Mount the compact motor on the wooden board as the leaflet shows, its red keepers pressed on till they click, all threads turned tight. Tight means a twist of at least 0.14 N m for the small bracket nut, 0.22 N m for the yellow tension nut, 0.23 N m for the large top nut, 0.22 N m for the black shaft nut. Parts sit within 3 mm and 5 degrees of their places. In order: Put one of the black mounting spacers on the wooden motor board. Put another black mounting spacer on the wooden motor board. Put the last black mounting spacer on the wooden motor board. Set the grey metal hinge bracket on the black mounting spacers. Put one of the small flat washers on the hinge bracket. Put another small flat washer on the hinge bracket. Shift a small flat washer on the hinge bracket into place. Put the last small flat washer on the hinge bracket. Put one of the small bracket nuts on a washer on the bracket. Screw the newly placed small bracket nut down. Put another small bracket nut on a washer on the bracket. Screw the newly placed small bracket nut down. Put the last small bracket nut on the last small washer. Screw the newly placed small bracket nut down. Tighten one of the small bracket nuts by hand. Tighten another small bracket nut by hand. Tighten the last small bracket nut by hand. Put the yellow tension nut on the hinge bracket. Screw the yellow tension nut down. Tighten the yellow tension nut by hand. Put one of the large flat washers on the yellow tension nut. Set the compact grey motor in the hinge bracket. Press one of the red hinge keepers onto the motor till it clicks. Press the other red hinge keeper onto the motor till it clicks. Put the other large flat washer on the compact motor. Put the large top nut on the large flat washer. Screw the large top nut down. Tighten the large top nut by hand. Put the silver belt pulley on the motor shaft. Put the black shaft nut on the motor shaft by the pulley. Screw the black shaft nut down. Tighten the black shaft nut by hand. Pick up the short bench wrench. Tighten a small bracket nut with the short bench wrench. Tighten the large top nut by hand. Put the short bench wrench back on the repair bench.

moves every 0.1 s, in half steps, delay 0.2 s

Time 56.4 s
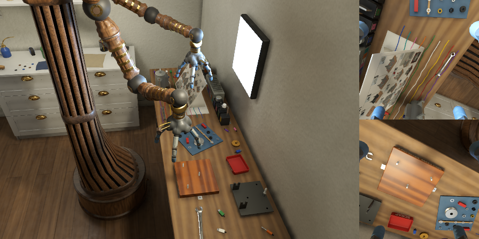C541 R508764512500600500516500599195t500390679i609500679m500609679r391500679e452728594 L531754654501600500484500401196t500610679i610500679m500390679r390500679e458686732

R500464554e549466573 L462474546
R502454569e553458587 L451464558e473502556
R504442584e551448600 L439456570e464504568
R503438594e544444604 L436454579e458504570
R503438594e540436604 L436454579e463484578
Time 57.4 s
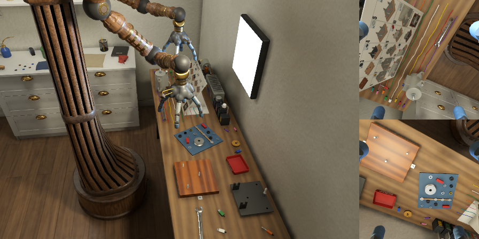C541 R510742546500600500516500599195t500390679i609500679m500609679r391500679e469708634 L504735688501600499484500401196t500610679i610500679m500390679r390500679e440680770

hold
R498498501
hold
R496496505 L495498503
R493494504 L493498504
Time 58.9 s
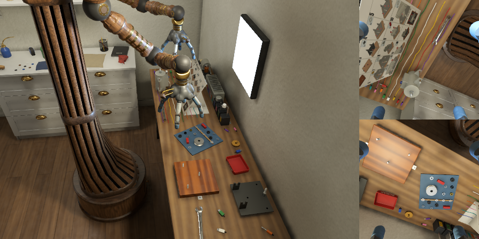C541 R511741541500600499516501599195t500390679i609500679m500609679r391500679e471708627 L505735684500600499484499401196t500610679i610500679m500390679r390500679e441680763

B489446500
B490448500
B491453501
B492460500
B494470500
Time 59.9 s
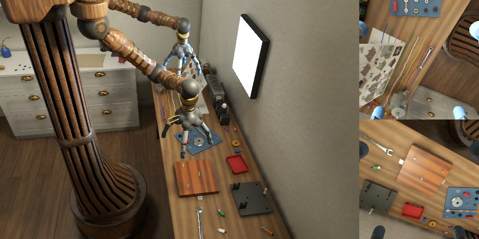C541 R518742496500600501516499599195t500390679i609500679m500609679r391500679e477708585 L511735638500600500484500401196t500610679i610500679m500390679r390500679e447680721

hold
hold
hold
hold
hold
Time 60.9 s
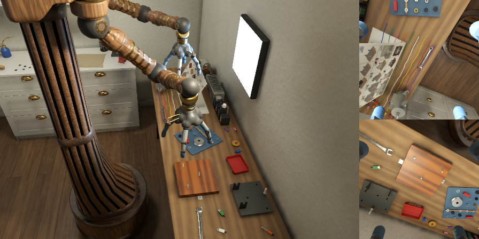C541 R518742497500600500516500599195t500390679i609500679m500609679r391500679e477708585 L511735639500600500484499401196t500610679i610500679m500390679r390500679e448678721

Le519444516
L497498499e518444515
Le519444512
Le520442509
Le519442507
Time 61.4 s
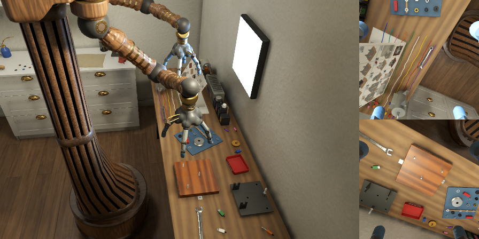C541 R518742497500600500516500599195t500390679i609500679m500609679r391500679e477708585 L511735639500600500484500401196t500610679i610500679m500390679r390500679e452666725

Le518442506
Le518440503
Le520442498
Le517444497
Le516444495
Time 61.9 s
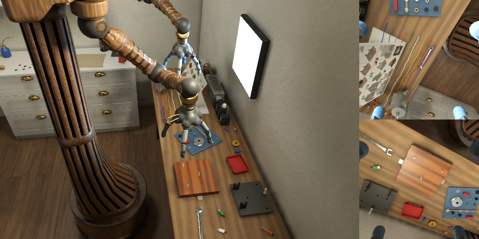C541 R518742497500600500516500599195t500390679i609500679m500609679r391500679e477708585 L511735639500600500484500401196t500610679i610500679m500390679r390500679e457649727

Le516444492
Le515446491
L491494508
L482488520
L468482536
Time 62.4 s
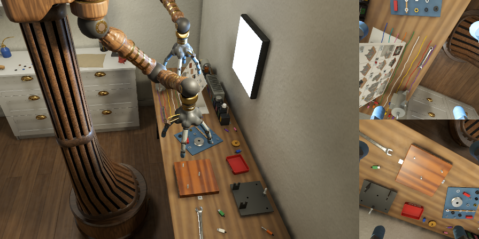C541 R518742497500600500516500599195t500390679i609500679m500609679r391500679e477708585 L511734639500600500484500401196t500610679i610500679m500390679r390500679e462632726

L455474553
R496504509e503492517 L444468566
R497512523e505478539 L440464574
R501526544e504456568 L437462578
R502538564e486456581 L436462576
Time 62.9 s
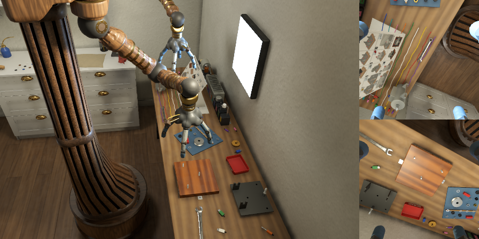C541 R518743498500600500516500599195t500390679i609500679m500609679r391500679e477706588 L501728652501600500484500401196t500610679i610500679m500390679r390500679e447627740

R503548578e458474577 L437464578
R504556584e441490569 L436464576
R504558587e437492562 L437462573
R504560587e438490556 L437462573
R505560586500498500500e441488552 L437462573
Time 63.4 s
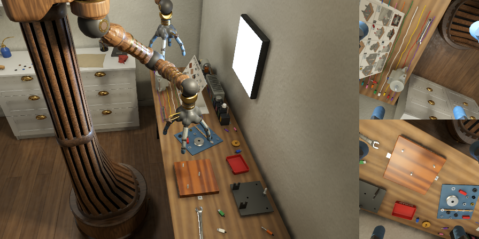C541 R519756518500600500516500599195t500390679i609500679m500609679r391500679e466700608 L484718673501600499484499401196t500610679i610500679m500390679r390500679e422616756

R505560586e445488548 L439462572
R505558586e448488541 L440462571
R505558586e446494530 L439464572
R507560585e442502521 L436466572
R506560583e450500518 L433468571
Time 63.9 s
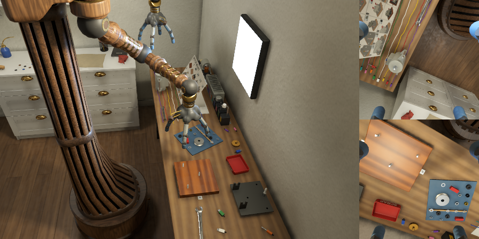C541 R521771540500600500515500599195t500390679i609500679m500609679r391500679e453697618 L469709692501600499484499401196t500610679i610500679m500390679r390500679e397608763

R504560584e461492521 L429474569
R505558586e466490521 L427478568
R505558586e470492516 L425482565
R505558586e475494513 L422486564
R505556581e480494510 L421490562
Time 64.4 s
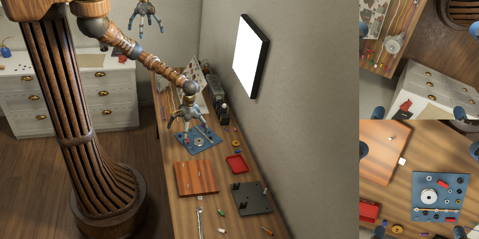C541 R523790567500600500515500599195t500390679i609500679m500609679r391500679e439696624 L448701715501600499484499401196t500610679i610500679m500390679r390500679e356599762

R504550572e485496507 L417494560
R504538556e490498503 L416496558
R502526538e495498503 L416498558
R501514521e497498502 L430498547e428482459
R500506507e498500501 L454498528e470456469
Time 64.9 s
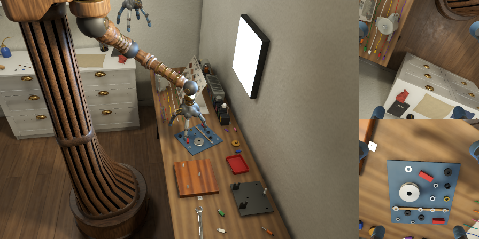C541 R524803586500600500515500599195t500390679i609500679m500609679r391500679e436695626 L425699733501600499484499401196t500610679i610500679m500390679r390500679e325596750

L471498518e508414471
L477498516e528392469
L475496517e527404467
L473496517e521426469
L470498516e517442474
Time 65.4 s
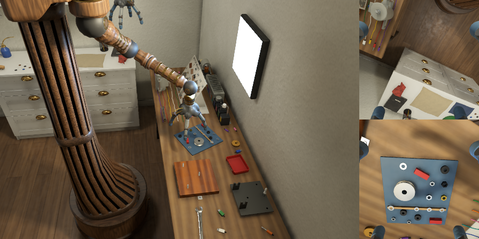C541 R524804589500600500515500599195t500390679i609500679m500609679r391500679e436695626 L415699740500600499484499401196t500610679i610500679m500390679r390500679e323579743

L477498509e512466486
Le508490498
hold
L501498497
hold
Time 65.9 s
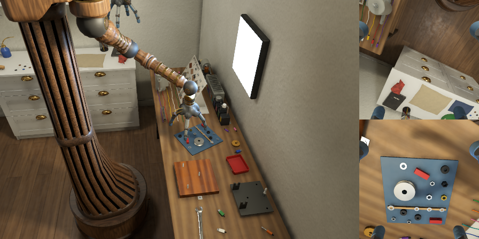C541 R524804589500600500515500599195t500390679i609500679m500609679r391500679e435695626 L410699744500600499484499401196t500610679i610500679m500390679r390500679e327566736

hold
R500500496
R499500491 L498498492
R499500491 L498496489
R500500493 L499496491
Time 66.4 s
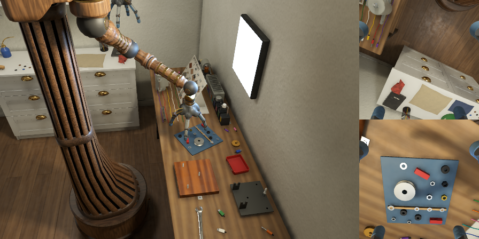C541 R524805588500600500515500599195t500390679i609500679m500609679r391500679e436696626 L410699744500600499484499401196t500610679i610500679m500390679r390500679e327566736

hold
hold
hold
hold
Re486518488
Re471538471
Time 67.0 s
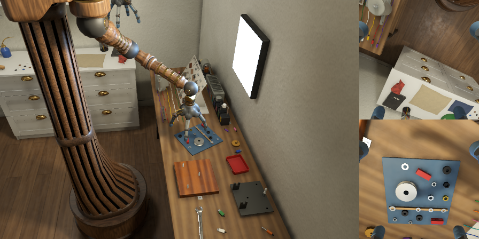C541 R525805587500600500515500599195t500390679i609500679m500609679r391500679e436696625 L410699743500600499484499401196t500610679i610500679m500390679r390500679e327566736

Re467548461
Re468548459 L499498494
Re470548455
Re474546453
Re477544451
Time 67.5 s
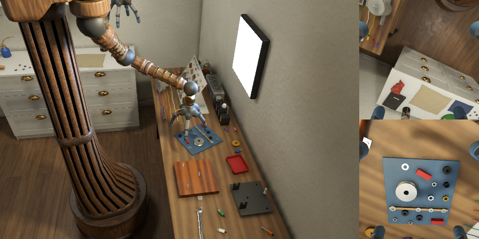C541 R524805587500600500515500599195t500390679i609500679m500609679r391500679e428708615 L410699743500600499484499401196t500610679i610500679m500390679r390500679e327566736

Re480542447
R500500496e483540445
R500500496502498499500e485538444
Re488536442
Re491534442
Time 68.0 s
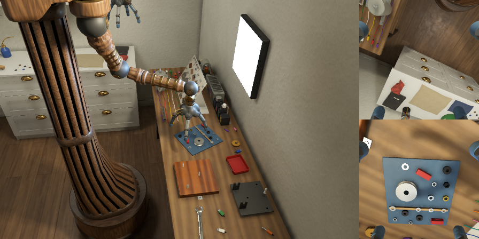C541 R525805587500600499515501599195t500390679i609500679m500609679r391500679e422719600 L410699743500600499484499401196t500610679i610500679m500390679r390500679e327566736

Re495532442
Re499530440
R499498498e500528439
Re502526438
Re507522438
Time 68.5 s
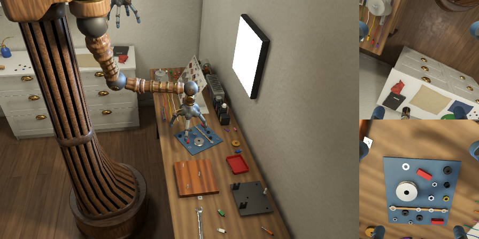C541 R525805587500600499515501599195t500390679i609500679m500609679r391500679e420728584 L410699743500600499484499401196t500610679i610500679m500390679r390500679e327566736

Re509520438
Re510518440
Re511516442
Re513512445
Re514508450
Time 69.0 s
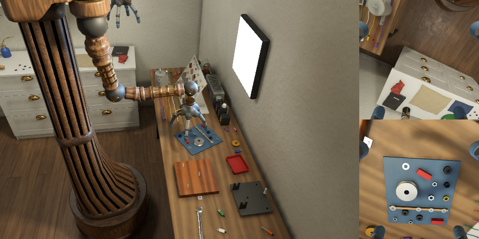C541 R525805587500600499515501599195t500390679i609500679m500609679r391500679e422733570 L410699743500600499484499401196t500610679i610500679m500390679r390500679e327566736

Re514506457
Re513506464
Re511504472
Re509502480
hold
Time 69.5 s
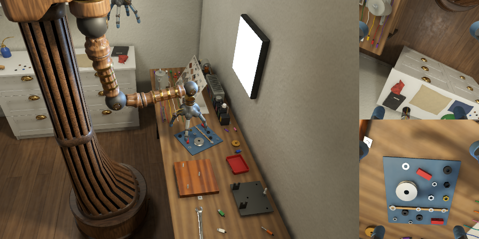C541 R524805587500600499514500599195t500390679i609500679m500609679r391500679e425735556 L410699743500600499484499401196t500610679i610500679m500390679r390500679e327566736

hold
hold
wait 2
R499498498
R498498501
R499498503 L498498497
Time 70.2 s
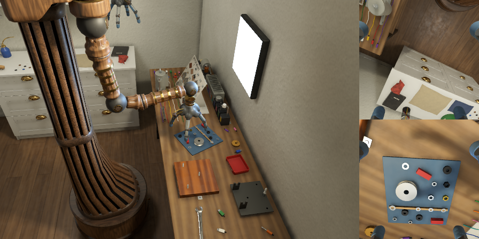C541 R524805587500600500514500599195t500390679i609500679m500609679r391500679e426736553 L410699743500600499484499401196t500610679i610500679m500390679r390500679e327566736

R499498503
R498496504e503500501
R499496505502500499500e503500498
R500496504e503498505
R501496509503500501500e502498508
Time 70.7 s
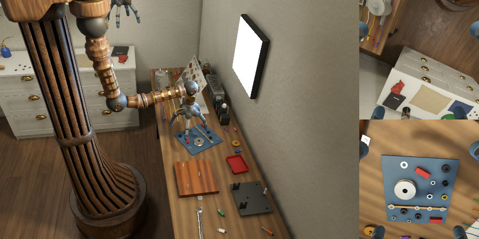C541 R525804589500600500514500599195t500390679i609500679m500609679r391500679e426736553 L410699743500600499484499401196t500610679i610500679m500390679r390500679e327566736

R499496510
R500494512502500499500
R500494512503500498500
R500494512e505498504
R501492513503500501500e506498506
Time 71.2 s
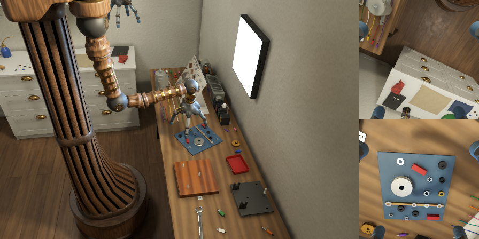C541 R525803592501600502514498599195t500390679i609500679m500609679r391500679e427735554 L410699743500600499484499401196t500610679i610500679m500390679r390500679e327566736

R501492513503500501500e507498508
R502492515503500498500e504500507
R503492517503500498500e504500507
R501490518e507498508
R500490516503500501500e509498506
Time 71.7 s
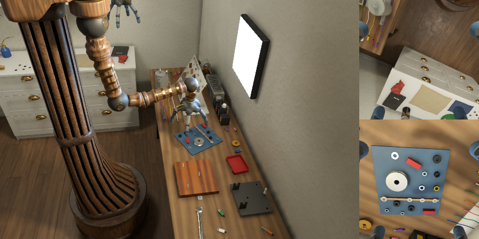C541 R526801597501600504515495599195t500390679i609500679m500609679r391500679e428735555 L410699743500600499484499401196t500610679i610500679m500390679r390500679e327566736

R503490517504500500500e507498508
R504488519e507498508
R504486519503500498500e509498506
R504488519503500498500e509498506
R504488519503500498500e510498505
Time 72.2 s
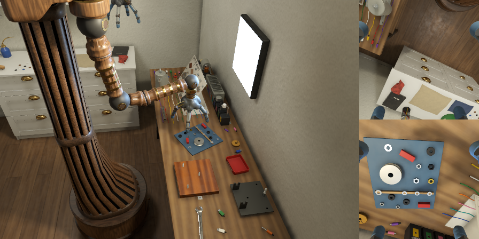C541 R527798603502600507515493599195t500390679i609500679m500609679r391500679e430735556 L410699743500600499484499401196t500610679i610500679m500390679r390500679e327566736

R504486519503500498500e510498505
R506486517504498500500e512498504
R506486517504498500500e513496506
R506486517503500498500e512496504
R506486517e513498502
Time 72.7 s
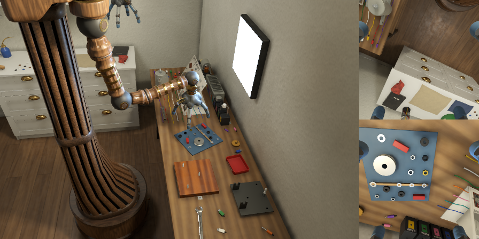C541 R529795608503599510514490599195t500390679i609500679m500609679r391500679e433734557 L410699743500600499484499401196t500610679i610500679m500390679r390500679e327566736

R507486515503500498500e513498502
R507486515e513498502
R507486515e514498501
R506486513502500499500e514498501
R506486513503500498500e513496499
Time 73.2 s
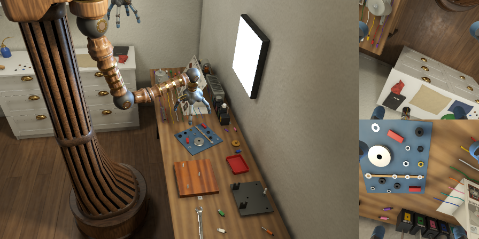C541 R531792614504599512514488598195t500390679i609500679m500609679r391500679e436734557 L410699743500600499484499401196t500610679i610500679m500390679r390500679e327566736

R506486510e515496498
R505488509502500499500e515498498
R505488509502498499500e514498496
R504490507e516498495
R505490504501500497500e515498493
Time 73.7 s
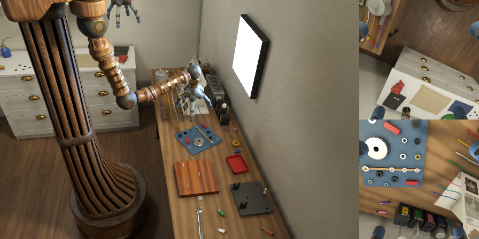C541 R533788618506599513513486598195t500390679i609500679m500609679r391500679e440733556 L410699743500600499484499401196t500610679i610500679m500390679r390500679e327566736

R504492502e514498492
R504492502e515496493
R503492501e516496492
R503494501e515498491
R501496497499498498500e514498489
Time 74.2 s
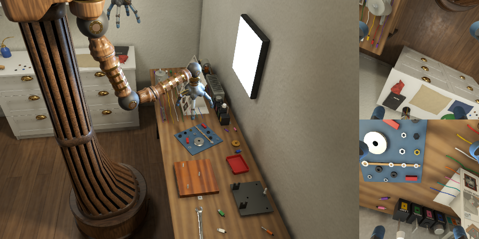C541 R534786619507599513513486598195t500390679i609500679m500609679r391500679e442733554 L410699743500600499484499401196t500610679i610500679m500390679r390500679e327566736

R501496495e514498489
R500498493e514498489
R499500494498500501500e513498487
R498502492e515496486
R498502489497500499500e512496486
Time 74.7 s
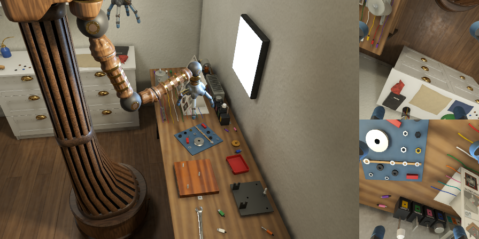C541 R535786619507599512512487598195t500390679i609500679m500609679r391500679e446733550 L410699743500600499484499401196t500610679i610500679m500390679r390500679e327566736

R497504488e511498484
R496504486498500501500e511498484
R495506484e511498484
R493508485498500501500e510498482
R491510485497500502500e510498482
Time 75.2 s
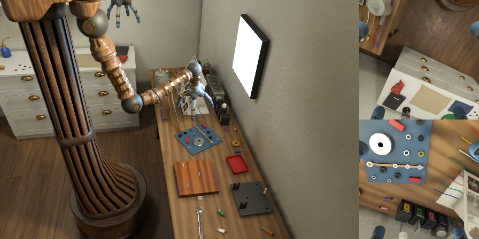C541 R535787616507599510512490599195t500390679i609500679m500609679r391500679e448732545 L410699743500600499484499401196t500610679i610500679m500390679r390500679e327566736

R490510483497500502500e508498483
R489510481497500502500e506498482
R487512482497500502500e507498481
R487514482497500502500e507498481
R486514481498500504500e506498482
